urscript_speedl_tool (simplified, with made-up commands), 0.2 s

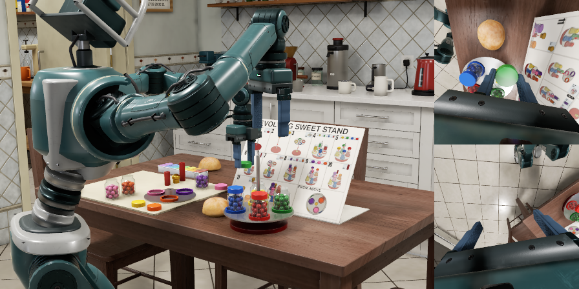R 104 204 1289, -1 100 0, -37 0 93, 110. L 75 410 1888, 0 100 0, 74 0 68, 45. Base. Camera 575, 0 18 98, 100 2 0

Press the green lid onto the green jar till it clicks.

right: speedl(in_tool([0.000, 0.000, 0.000, 0.00, 0.00, 0.00]), a=5)
right: rq_move(0)
left: speedl(in_tool([-0.241, 0.036, -0.007, 0.00, 0.00, 0.00]), a=5)
left: rq_move(176)
set_base([0.000, 0.000, 0.00])
